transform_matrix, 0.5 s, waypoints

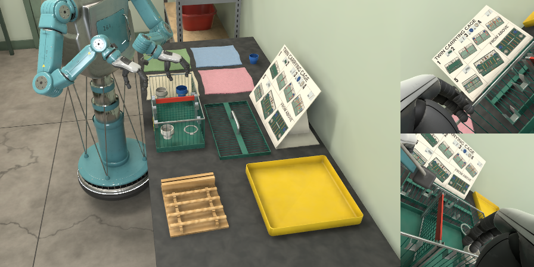R 420 -231 1009, 14 3 -99, 97 17 14, 57, tips 15 10 124, 21 83 126, 4 82 125. L 483 5 960, 26 16 -95, -82 -49 -30, 58, tips 14 -4 124, 22 -78 126, 6 -76 127. Base. Camera 1357 -1368 1855, -39 70 -60, 87 49 -1
right matrix: -0.175 0.975 0.139 0.420 0.985 0.173 0.026 -0.231 0.002 0.142 -0.990 1.009; gripper: 0.057; thumb: 0.015 0.010 0.124; index: 0.021 0.083 0.126; middle: 0.004 0.082 0.125
left matrix: 0.515 -0.817 0.260 0.483 -0.857 -0.490 0.157 0.005 -0.001 -0.304 -0.953 0.960; gripper: 0.058; thumb: 0.014 -0.004 0.124; index: 0.022 -0.078 0.126; middle: 0.006 -0.076 0.127
base: 0.000 0.000 0.000

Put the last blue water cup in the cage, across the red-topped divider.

right matrix: -0.175 0.975 0.139 0.420 0.985 0.173 0.026 -0.231 0.001 0.141 -0.990 1.009; gripper: 0.058; thumb: 0.015 0.011 0.124; middle: 0.004 0.083 0.125
left matrix: 0.412 -0.891 0.190 0.491 -0.911 -0.403 0.087 0.073 -0.001 -0.209 -0.978 1.017
